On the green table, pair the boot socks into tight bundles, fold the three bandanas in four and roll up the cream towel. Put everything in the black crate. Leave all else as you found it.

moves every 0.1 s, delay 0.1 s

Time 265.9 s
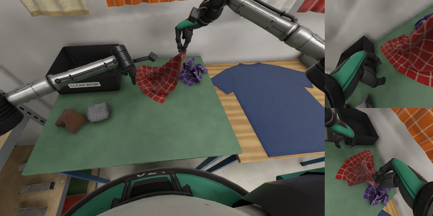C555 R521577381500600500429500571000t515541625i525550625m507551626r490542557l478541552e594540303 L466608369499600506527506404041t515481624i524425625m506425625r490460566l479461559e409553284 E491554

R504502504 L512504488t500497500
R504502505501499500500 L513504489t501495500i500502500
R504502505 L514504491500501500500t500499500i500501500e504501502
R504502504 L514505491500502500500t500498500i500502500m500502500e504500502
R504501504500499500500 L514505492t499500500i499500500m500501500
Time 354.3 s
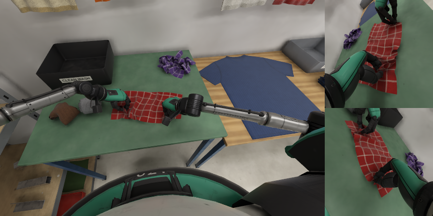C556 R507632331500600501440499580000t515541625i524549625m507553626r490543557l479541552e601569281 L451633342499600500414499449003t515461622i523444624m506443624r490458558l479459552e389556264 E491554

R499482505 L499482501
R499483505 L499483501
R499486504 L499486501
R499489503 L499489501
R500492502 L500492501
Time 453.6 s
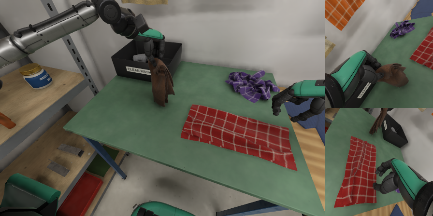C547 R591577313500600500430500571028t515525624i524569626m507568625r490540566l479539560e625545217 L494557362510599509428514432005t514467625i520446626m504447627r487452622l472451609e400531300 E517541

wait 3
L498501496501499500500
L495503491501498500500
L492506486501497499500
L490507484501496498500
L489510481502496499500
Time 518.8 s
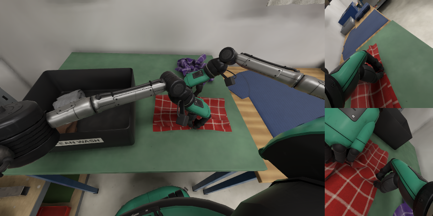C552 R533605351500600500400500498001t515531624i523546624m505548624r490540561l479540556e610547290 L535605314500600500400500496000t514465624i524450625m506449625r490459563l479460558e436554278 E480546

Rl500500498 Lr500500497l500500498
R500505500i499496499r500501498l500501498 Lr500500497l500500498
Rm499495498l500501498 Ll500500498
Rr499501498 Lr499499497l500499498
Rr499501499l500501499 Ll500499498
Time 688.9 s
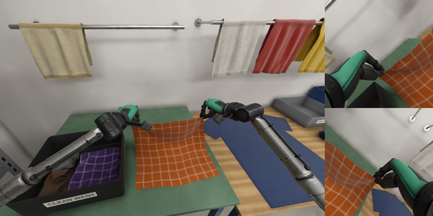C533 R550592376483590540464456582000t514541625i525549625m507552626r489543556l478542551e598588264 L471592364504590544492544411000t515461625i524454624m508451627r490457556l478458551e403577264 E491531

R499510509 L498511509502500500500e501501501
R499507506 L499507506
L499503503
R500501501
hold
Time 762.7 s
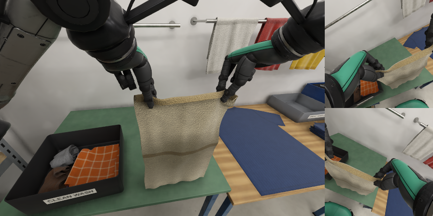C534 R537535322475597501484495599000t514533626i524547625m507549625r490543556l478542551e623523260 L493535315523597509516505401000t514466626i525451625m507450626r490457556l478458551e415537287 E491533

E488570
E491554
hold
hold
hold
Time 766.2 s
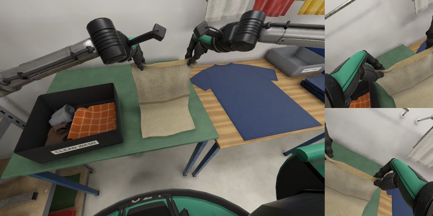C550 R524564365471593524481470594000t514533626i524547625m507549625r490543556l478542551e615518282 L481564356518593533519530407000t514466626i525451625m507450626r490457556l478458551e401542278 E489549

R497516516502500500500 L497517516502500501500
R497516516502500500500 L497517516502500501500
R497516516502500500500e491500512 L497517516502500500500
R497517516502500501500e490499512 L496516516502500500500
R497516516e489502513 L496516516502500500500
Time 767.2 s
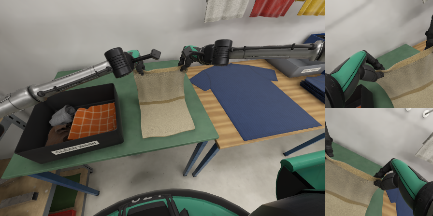C550 R521582382470591528481465592000t514533626i524547625m507549625r490543556l478542551e605521294 L478581373517591538519535408000t514466626i525451625m507450626r490457556l478458551e405549279 E489549

R497516517 L496517516
R497516517501500500500 L497516517501500500500
R497516516502500500500 L496516516
R498515514 L497515514501500500500
R498513512 L497513513
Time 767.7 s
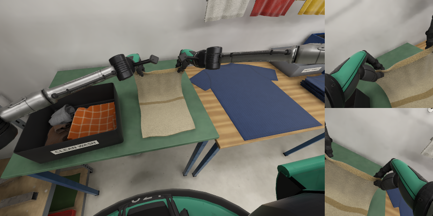C550 R519590390469590530481463591000t514533626i524547625m507549625r490543556l478542551e600525300 L476590381517590539519536409000t514466626i525451625m507450626r490457556l478458551e409553280 E489549

R498509510 L498510510e506500503
R499506507 L499506506501500500500
L499502503
hold
R500499500
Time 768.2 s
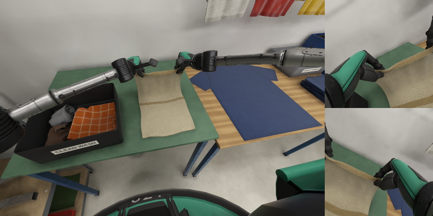C550 R518594394469590530481463591000t514533626i524547625m507549625r490543556l478542551e596528303 L475594385517590540519537409000t514466626i525451625m507450626r490457556l478458551e412554281 E489549

hold
hold
L499500500
hold
L499500500
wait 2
R500499499
R501499498 L500499498 B501500500
R501500496 L500499496 B503500500
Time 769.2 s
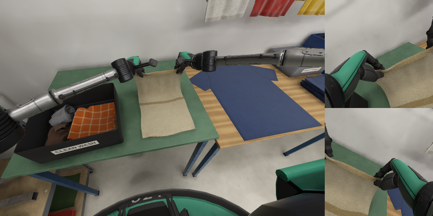C550 R518594394469590531481463591000t514533626i524547625m507549625r490543556l478542551e596528303 L475594385517590540519537409000t514466626i525451625m507450626r490457556l478458551e412554281 E489549

R501500495 L501500495 B505500500
R501500494 L501501495 B506500500
R501500493 L502501493 B508500500
R502500491 L502500491 B509500500
R502500489 L503499489 B511500500
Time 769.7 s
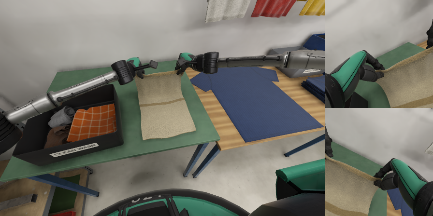C550 R519593391469590531482463591000t514533626i524547625m507549625r490543556l478542551e598528301 L476594382517590541519538409000t514466626i525451625m507450626r490457556l478458551e410554280 E489549

R503500488 L503499488 B512500500
R503500487 L503499487 B514500500
R503501487 L503501487 B514501500
R503501486 L503500485 B515501500
R503500484e510499491 L503500484 B516500500
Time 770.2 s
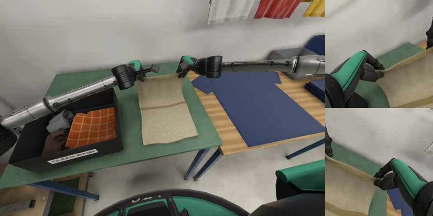C550 R520594384469590531482463591000t514533626i524547625m507549625r490543556l478542551e602529297 L477594376517590541519537409000t514466626i525451625m507450626r490457556l478458551e408556278 E489549

R503499483e509498491 L503500483e494499496 B517500500
R504500483e509499491 L504501483 B517500500
R504500483 L504499484 B517500500
R504500482 L503501482 B518500500
R504500482 L505500482 B518501500
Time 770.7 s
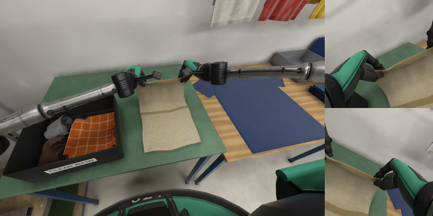C550 R522594376469590531482463591000t514533626i524547625m507549625r490543556l478542551e607529293 L479594367517590541519537409000t514466626i525451625m507450626r490457556l478458551e405556275 E489549

R503500482 L504500482 B518501500
R503500483 L503500483 B518500500
R504500483 L504499483 B518500500
R504500484 L504500484 B517500500
R504500484 L504500485e497499498 B516501500
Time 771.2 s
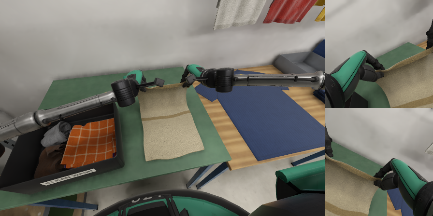C550 R524594367469590531482463591000t514533626i524547625m507549625r490543556l478542551e612530287 L481594358517590541519538409000t514466626i525451625m507450626r490457556l478458551e403558272 E489549

R502499485 L503500485 B515500500
R502500486 L503499485 B514500500
R502500487 L502500486 B513500500
R504500488 L503500488 B512501500
R503500489 L503500490 B511500500
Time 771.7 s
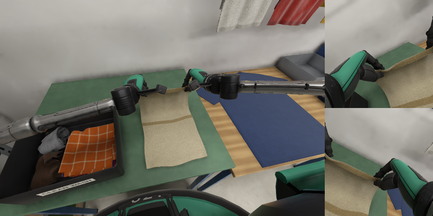C550 R526594360469590531482463591000t514533626i524547625m507549625r490543556l478542551e615531283 L483594351517590541519538409000t514466626i525451625m507450626r490457556l478458551e401559271 E489549

R502500490 L502500491 B509500500
R501500492 L502499492 B508500500
R501499494 L502499493 B506501500
R501499495 L500499495 B505500500
L500500497
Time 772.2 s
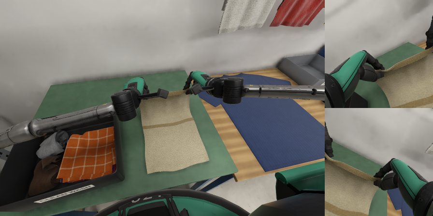C550 R527594356469590531481463591000t514533626i524547625m507549625r490543556l478542551e617532280 L484594347517590540519537409000t514466626i525451625m507450626r490457556l478458551e401560270 E489549

hold
R501500499
hold
hold
hold
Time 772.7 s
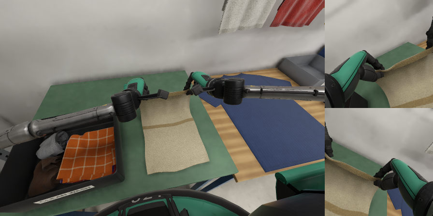C550 R527594356469590531481463591000t514533626i524547625m507549625r490543556l478542551e617532280 L484594347517590540519537409000t514466626i525451625m507450626r490457556l478458551e401560271 E489549

hold
Le498488505
Le497474511
L500499500e497467513
Le500465513
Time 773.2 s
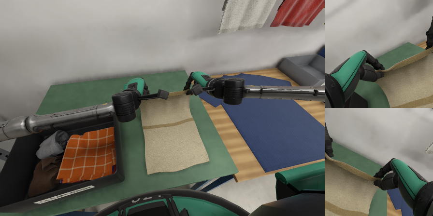C550 R527594356469590531481463591000t514533626i524547625m507549625r490543556l478542551e618532279 L484594347517590541519538409000t514466626i525451625m507450626r490457556l478458551e400555273 E489549

Le502463513
L500499500e503462512
Le505463511
Le510463511
Le512462510
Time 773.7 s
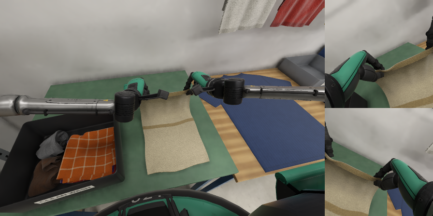C550 R527594356469590531481463591000t514533626i524547625m507549625r490543556l478542551e618532279 L484594347517590541519538409000t514466626i525451625m507450626r490457556l478458551e401537279 E489549

Le508472506
hold
hold
hold
hold
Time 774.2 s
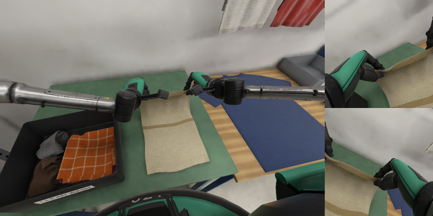C550 R527594356469590531482463591000t514533626i524547625m507549625r490543556l478542551e618532279 L484594347517590540519537409000t514466626i525451625m507450626r490457556l478458551e404527281 E489549

R500502502 L500502502
R499505505 L499504505
R498508509 L498507508
R498509511 L498510511
R498511512 L498512513e506504504
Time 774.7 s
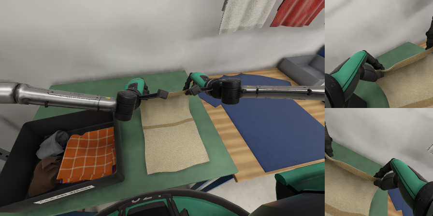C550 R526596358469590531481463591000t514533626i524547625m507549625r490543556l478542551e616532281 L483596349517590540519537409000t514466626i525451625m507450626r490457556l478458551e405528282 E489549

R498512513 L497513513
R498513514 L497512513
R498513513 L497513512
R498513513 L497513512
R497514512 L497514512
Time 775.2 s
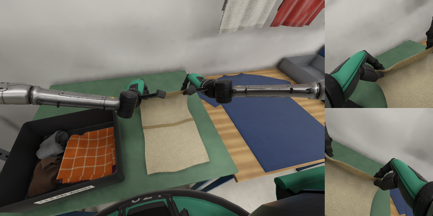C550 R525603365469590530481463591000t514533626i524547625m507549625r490543556l478542551e613534287 L482603356517590540519537409000t514466626i525451625m507450626r490457556l478458551e407531283 E489549

R498514513 L497514513
R498514512 L497514513e508506504
R498513513 L497513513
R497512513 L497512514
R497513513 L497513513
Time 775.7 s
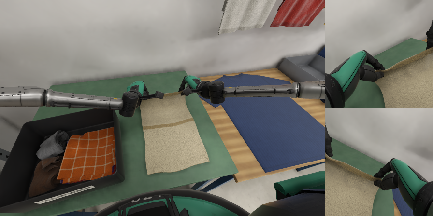C550 R524610371469590531481463591000t514533626i524547625m507549625r490543556l478542551e608537292 L481610362517590540519537409000t514466626i525451625m507450626r490457556l478458551e410535285 E489549

R497513512 L498513512
R499515509501500500500 L498515509501500501500
R499516505502499500500e494510504 L499517504502499501500
R501516500504500501500e496513501 L500516499504499501500
R501513497506500501500 L501513496506500501500
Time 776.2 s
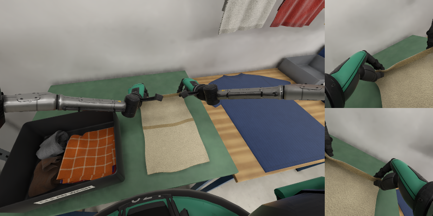C550 R523618376469590532481461590000t514533626i524547625m507549625r490543556l478542551e604542296 L480618367516590542519539410000t514466626i525451625m507450626r490457556l478458551e413540286 E489549

R501510495506500501500 L500509496506500501500
R501506496505500501500 L500506496504500501500
R501503498 L500503498502500500500
R500501499 L500501499
L500500500
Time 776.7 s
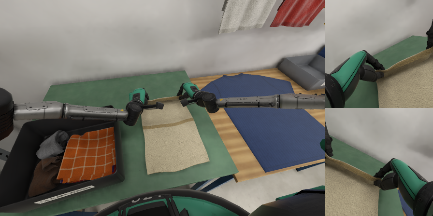C550 R523622375467586538482454587000t514534626i524547625m507549626r490543556l478542551e604547294 L480621366515587548518545413000t514466626i525451625m507450626r490457556l478458551e414545285 E489549

hold
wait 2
R501501498 L500501498501500500500
R501502497502500500500 L500503497502500501500e502500501
R501504495503500501500 L501505495503500501500
R501505494503500501500 L502505495504500501500
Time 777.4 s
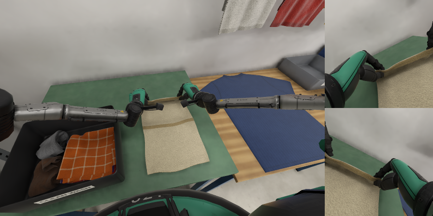C550 R523622374467586539482454587000t514534626i524547625m507549626r490543556l478542551e604547294 L480622365515586549518546413000t514466626i525451625m507450626r490457556l478458551e414546285 E489549

R502507493504500501500 L502506493504500501500
R502507493504500501500 L501507492504500501500
R502507493504500501500 L501508492505500501500
R502506493504500501500 L501508493505500501500
R501506493504500501500 L501507493504500501500
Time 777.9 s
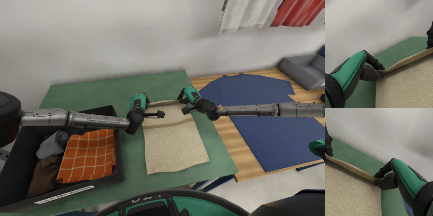C550 R524625371466583545483448584000t514534626i524547625m507549626r490543556l478542551e605551292 L481625362513583555517553417000t515466626i525451625m507450626r490457556l478458551e415550285 E489549

R501506494504500501500 L501505494503500501500
R501505495 L501504495503500500500
R501503497502500500500 L501502497
L500502498501500500500
R500500499
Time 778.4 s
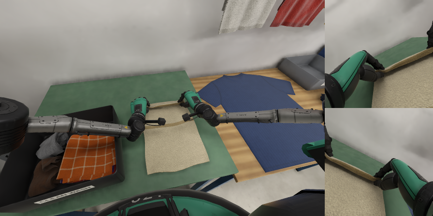C550 R525628369465580549484443581000t514534626i524547625m507549626r490543556l478542551e605554290 L481628360513579559517557420000t515465626i525451625m507449626r490457556l478458551e416553284 E489549

L500500500
hold
R500500500
hold
hold
R499500500
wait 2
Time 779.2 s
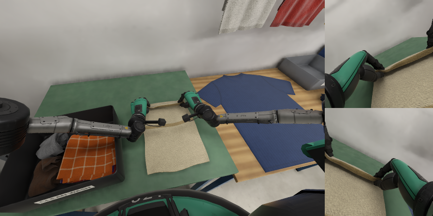C550 R525628369465580549484443580000t514534626i524547625m507549626r490543556l478542551e605554290 L481628360512579560517558420000t515465626i525451625m507449626r490457556l478458551e416553284 E489549

R500500500
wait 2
R501500499t502517494i498496498m499495497r500500501l500500501 L499500499t502484495i497506498m499505497r500500501
R502501498500499500500t501505497i501510502m500506499r500498503l501498502 L499500498499500500500t501495497i500495500m500494499r500501502l500500502
R502501497496499499500t501492499i501519502m500519500r500498505l500499504 L500500497495500500500t501509499i500482501m500482500r500501505l501502504
R502500497491500498500t501488499i501523501m500522500r500498508l500498505 L500500497491500499500t500514499i500482500m500480500r500502505l501503507e496489502
R501498498487500498500t500485500i500519499m499518500l500499504 L500499497487500497500t500515500i499481499m499484500r500501504
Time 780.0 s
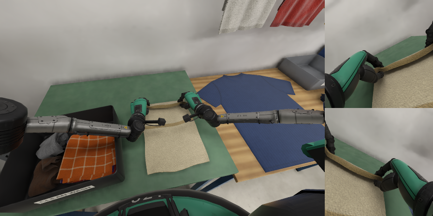C550 R525628368466582546482446582013t515532624i524558627m507561625r490541560l478540554e605554290 L481628359513582556517554418013t515468624i525440626m507438625r490458559l479459554e416553284 E489549

R501498497486500497500t500492500i499510498m499508500 L500498498486500497500t500508500i499490499l500501504
R500498497487500497500m500502500r500500502l501500502e500483507 L501498498487500497500i499496500m500498500r500500502
R500498496489500498500 L501499497489500498500r500500502
R500499497491500498500l501500502 L501499496490500498500r500500502
R501500496492500498500 L501498496492500498500t500499500r500500502e498490501
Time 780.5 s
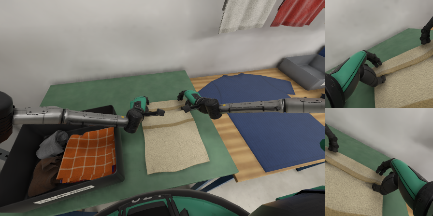C550 R526628365469591528481465592037t515521624i523572625m506573625r490540566l479539558e606546292 L482628356516591538519534408037t515479624i524428626m506428625r490459564l479461559e413547284 E489549

R500499496493500499500t500501500 L501499496494501498500e499491501
R501499496494500499500 L501499496495500499500r500501501
R501499496495500499500 L501500496495500499500r500501501
R500499496496500499500 L501499496496500500500
L500499498497500500500
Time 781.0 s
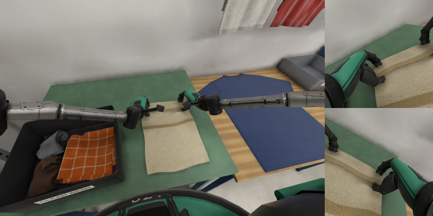C550 R526628363471594518480476595036t515522624i523572625m506573625r490540566l479539559e606543294 L482628354519594528520524405036t515478624i524428626m507428625r490460566l479461559e413544285 E489549

hold
hold
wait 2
R501496498499500499500 L500497498
R502493496497500499500 L501494496498500499500
R502494491495500499500 L502494493496500499500
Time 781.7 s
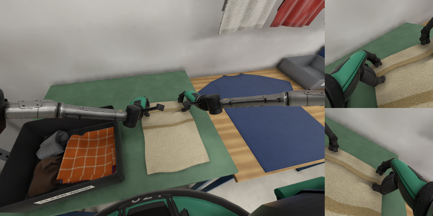C550 R526628362472595516480478595036t515522624i523572625m506573625r490540566l479539559e606541294 L482628354519595526520522405036t515478624i524428626m507428625r490460566l479461559e412543285 E489549

R502498487494500499500 L502498491494500498500
R502502490495500499500 L501503492495500499500
R502505494496500499500 L500505496496500499500
R500506498 L500506499
R500506499 L500506500
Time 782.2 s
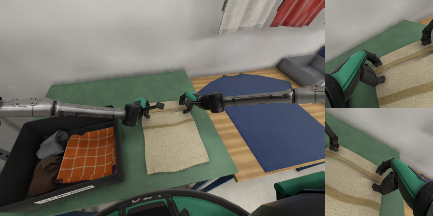C550 R527627358474596509480486597036t515522624i523572625m506573625r490540566l479539559e607538293 L483628350521596519520515403036t515478624i524428626m507428625r490460566l479461559e411541285 E489549

R500504500
hold
L500500500
hold
hold
R500500500
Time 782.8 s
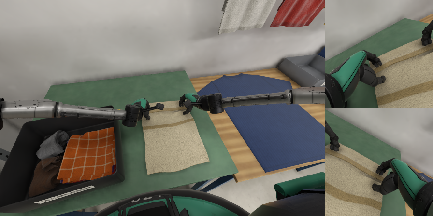C550 R527629358474596508480486597036t515522624i523572625m506573625r490540566l479539559e606539294 L483629350521596518520514403036t515478624i524428626m507428625r490460566l479461559e412543285 E489549

L500500500
R499501500
R499501500 L501501500
R500502500
L500501500
R499501500 L500501500
R499501500
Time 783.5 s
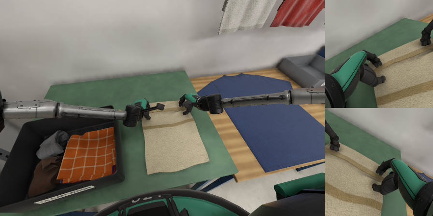C550 R527630358474596508480486597036t515522624i523572625m506573625r490540566l479539559e606540294 L483630350521596518520514403036t515478624i524428626m507428625r490460566l479461559e412543285 E489549

L500501500
hold
hold
Rt499499500
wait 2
R500501500m500499500
L500500501
L500501501t500501500
R500501500
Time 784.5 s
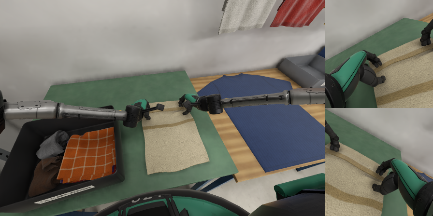C550 R527630358474596508480486597036t515521624i523572625m506572625r490540566l479539559e606540294 L483630350521596518520514403036t515478624i524428626m507428625r490460566l479461559e412543285 E489549

L501501500
hold
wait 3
R499502500499500500500t499492500i500506500m499507500 L500501500499500500500t500506500i500495500m500494500
R499502501497500500500t499485500i500512501m499515501 L500501501498500500500t500513500i500489500m499487500
R500501502496500499500t500477499i500516500m499522500 L500501502498500500500t500521499i500484500m499480499
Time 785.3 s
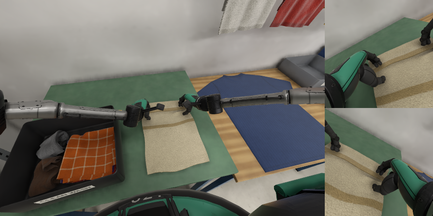C550 R527630358474596507480487597041t515519624i523576625m506575625r490540566l479539559e605540294 L483631351521596518520513403040t515480624i524425626m507425625r490460566l479461559e412544285 E489549

R500501503497500499500t500475499i500514500m500522499 L499500503498500500500t499525498i500485499m499478498
R500501503t500479498m500517498 L499501503498500500500t499522498i500491500m500487499
R500501503499500500500t499486498 L499501504t499516498i500496500m501498501
R500500503499500500500t499497500i500499500m500503500 L499500504499500500500t499508499m501505501
R499500504499500500500t500512502i500496500m501494501r500500499 L499500503499500499500t499494502i500503500m500503501
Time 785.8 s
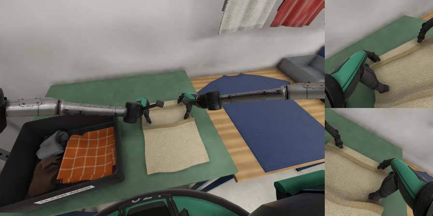C550 R527631359475597503480492598090t515492623i523592625m506602624r490540566l479539559e604538296 L483631352521597514520510403087t516508623i524408626m506404625r490460566l479461559e413543285 E489549

R499500504t500519502i500493500m501489501r500500497l500500497 L500499503t500484502i500505500m500504500r500500498l500499498
R499500504499500500500t500520502i500494501m500489501 L499500504499500500500t500478502i500507500m500505500r500500497l501500497
R500500503t500514500i500495500m500492500r500500497 L499500505t500483501l501499497
R499501504i500496500m500495500r500500497l501501498 L499500504t500489500i500505500m500505500r500500497l501499498
R499501504t500502499l501501498 L500500504499500500500i500505500m500505500r500500497l501500498
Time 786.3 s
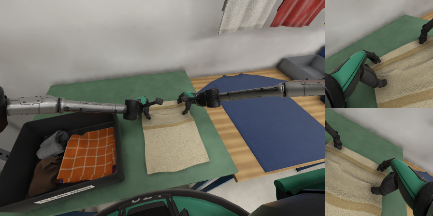C550 R526631361475597501480493598059t516513625i523584626m506590625r490540563l479539556e602537298 L482631354522597513520508402060t516489625i524415626m506411625r490460563l479460556e413542286 E489549

R499500504t499501499i500496500m500496500r500500497l500501498 L499501504t500498499l500500498
R499500503499500499500r500501498l500501498 L499500504i500504500m500504500r500500497l500500498
R499500503i500497500m500497500l500500499 L499500503t499499500i500503500m500503500r500499499
Ri500498500m500497500r500501501l500500501 L500500502t499499500i500503500l500500501
Rr500500502l500499502 L500501501m500502500r500499502l500500502
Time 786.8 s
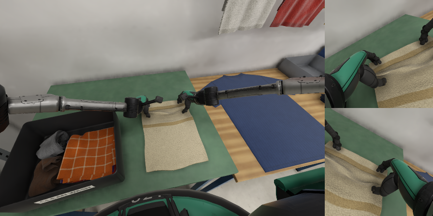C550 R526631363475597501480494598053t515514624i523579626m506584625r490541559l479541553e601537299 L482631355522597512520507402051t515486624i524422626m506418625r490460560l479460554e414542286 E489549

R500501500i500498499r500500503l500499503 Li500502500
Ri500499500 Lr500500502l500500502
Rr500500502 Lm500501500r500500502
Rl501500501 Lm500502500l500501502
Rr500500501 Lr500500502
Rr500500501l500500501 Li500501500
hold
